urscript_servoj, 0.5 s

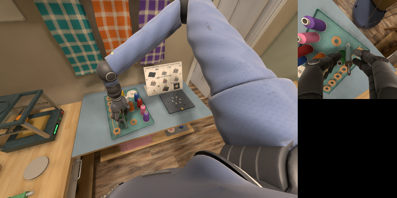R joints 111 15 -118 124 -61 5 67, 560 23 172, 0 0 -100, -63 78 0, 31, tips 0 -27 177, 15 26 178, -15 26 178. Torso joints 779. Base. Camera 133 -29 764, 65 -21 -73, -31 -95 0
servoj([1.9348, 0.2629, -2.0520, 2.1658, -1.0724, 0.0842, 1.1607])
rq_move(203)
set_thumb([0.000, -0.027, 0.177])
set_index([0.015, 0.026, 0.178])
set_middle([-0.015, 0.026, 0.178])
set_torso([0.779])
set_base([0.000, 0.000, 0.0000])

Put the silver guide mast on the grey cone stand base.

rq_move(239)
set_thumb([0.000, -0.017, 0.177])
set_index([0.015, 0.016, 0.178])
set_middle([-0.015, 0.016, 0.178])
set_base([0.000, 0.000, -0.0001])
